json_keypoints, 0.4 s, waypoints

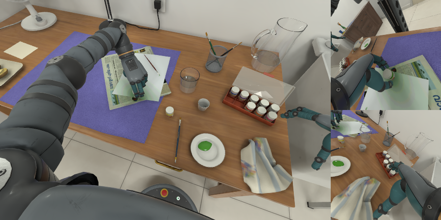R 391 -290 864, -11 24 -97, 91 42 0, 96, tips 15 -30 112, 21 123 113, 3 123 114, -13 123 111, -29 119 91. L 459 270 792, 0 0 -100, 65 76 0, 40, tips 15 -19 125, 24 -75 125, 6 -75 125, -10 -41 61, -21 -39 55. Camera 120 21 1281, 50 17 -85, 32 -95 0
{"right": {"points": [403.9, -318.7, 979.9, 338.2, -314.8, 864.0, 443.3, -265.9, 864.0], "thumb": [14.9, -30.1, 112.3], "index": [21.0, 122.9, 113.1], "middle": [3.5, 122.8, 113.8], "ring": [-12.7, 123.4, 110.8], "little": [-28.8, 118.6, 90.8]}, "left": {"points": [459.0, 270.0, 912.4, 478.4, 292.6, 792.3, 439.2, 246.6, 792.5], "thumb": [15.1, -19.1, 124.7], "index": [24.2, -74.5, 125.3], "middle": [6.2, -74.6, 125.3], "ring": [-9.6, -41.4, 60.9], "little": [-21.5, -39.0, 55.1]}}

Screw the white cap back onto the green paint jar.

{"right": {"points": [403.9, -318.5, 979.9, 338.1, -314.7, 864.0, 443.3, -265.7, 864.0], "thumb": [15.0, -30.1, 112.3], "index": [21.0, 123.1, 112.9], "middle": [3.5, 123.4, 113.9], "ring": [-12.7, 123.2, 110.5], "little": [-28.8, 118.8, 90.4]}, "left": {"points": [457.7, 269.5, 910.6, 461.8, 299.4, 790.6, 452.6, 239.4, 790.7], "thumb": [15.2, -18.2, 124.7], "index": [23.3, -74.6, 125.3], "middle": [5.8, -74.8, 125.3], "ring": [-9.6, -39.3, 64.5], "little": [-21.3, -39.5, 59.1]}}
